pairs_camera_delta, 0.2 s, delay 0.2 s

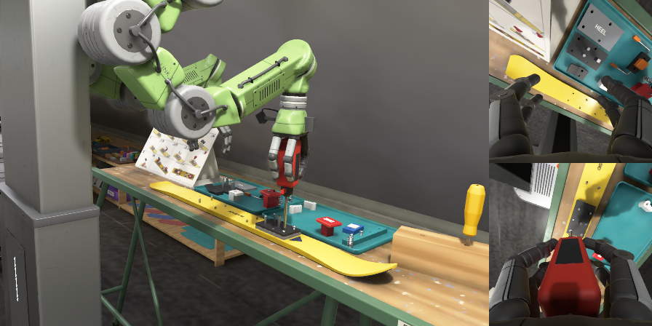R 101 25 989, -5 98 20, 49 -15 86, 35, tips 18 -25 146, 18 25 146, -18 26 146, -18 -24 146. L -114 -49 1398, -4 98 20, 94 11 -31, 94, tips 18 55 147, 18 -55 147, -18 -55 147, -18 55 147. Base. Camera 1249, 4 -98 -20

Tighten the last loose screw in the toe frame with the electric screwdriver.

R: position x=-1 y=-15 z=-3 rotation rx=+0.1 ry=+0.2 rz=-0.2 grip=-15 thumb thumb_x=+0 thumb_y=+35 thumb_z=-18 index index_x=+1 index_y=-47 index_z=-28 middle middle_x=+1 middle_y=-50 middle_z=-30 ring ring_x=+1 ring_y=+46 ring_z=-26 | L: position x=-1 y=+0 z=-1 grip=+1 thumb thumb_x=+0 thumb_y=+0 thumb_z=+0 index index_x=+0 index_y=-1 index_z=+0 middle middle_x=+0 middle_y=-1 middle_z=+0 ring ring_x=+0 ring_y=+0 ring_z=+0 | base forward=+0 left=+0 turn_left=+0.0
